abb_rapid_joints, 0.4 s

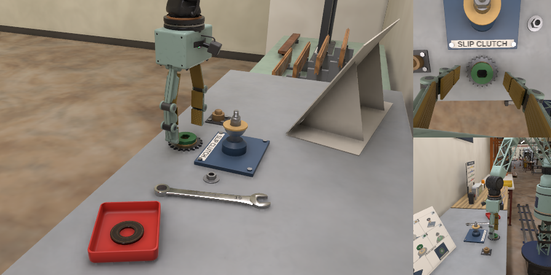R joints -52 54 94 0 32 62, 546 664 52, 0 0 -100, -17 -98 0, 104. Torso joints 229. Camera 874 -124 457, -29 84 -46, 94 33 2
MoveAbsJ [-52.2,53.9,93.9,-0.1,32.1,62.2], vmax, fine, tool0;
g_MoveTo 104.2;
Set_torso [229.3];

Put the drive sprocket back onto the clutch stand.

MoveAbsJ [-52.1,55.4,93.7,0.0,30.8,62.0], vmax, fine, tool0;
